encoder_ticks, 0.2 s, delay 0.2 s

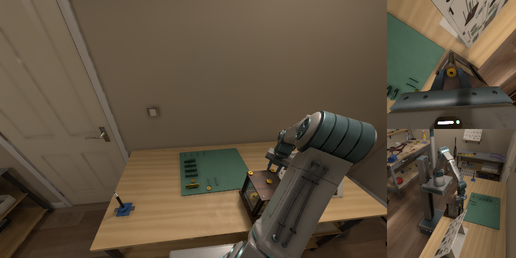R joints 51 30 13 101 -9 50 -164, 443 -339 224, 0 -1 -100, -76 -64 1, 31. Torso joints 599. Base. Camera 12 142 810, 83 -7 -55, -9 -100 0
2628,2385,2194,3195,1948,2621,179,31,599,0,0,2048

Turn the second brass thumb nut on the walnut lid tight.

2652,2390,2226,3195,1927,2621,144,12,600,0,0,2048
